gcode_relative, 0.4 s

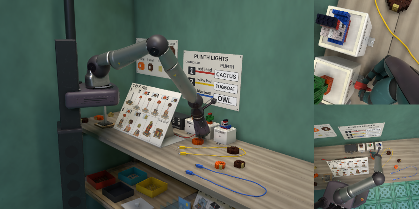R 589 -105 44, 20 79 -58, 28 -61 -74, 4, tips 15 33 124, 16 60 126, 7 44 74, -10 40 66, -21 39 59. Base. Camera -136 -1596 602, 29 93 -24, 95 -30 0

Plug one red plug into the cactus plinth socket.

G91 G1 X0.5 Y0.5 Z0.2 A0.0 B0.0 C0.0 S0.0
M100 (thumb) 2.9 20.2 -8.6
M100 (index) 4.6 -21.0 -9.9
M100 (middle) 0.0 -0.1 -2.3
M100 (ring) 0.0 0.0 -2.2
M100 (little) -0.5 0.0 -1.4
